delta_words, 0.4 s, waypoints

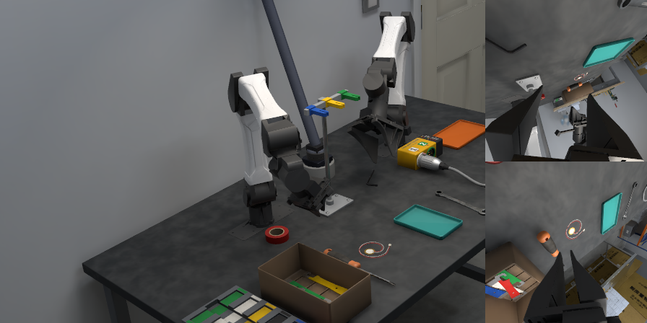R 82 923 1621, 55 83 8, 67 -50 55, 15. L 293 948 1934, -23 66 -71, 59 -49 -65, 75. Camera 1056, -5 43 90, 99 11 0

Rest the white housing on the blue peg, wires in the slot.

R right 45 down 5 near 2 tipnear 13 ccw 27 tipleft 2 open 1
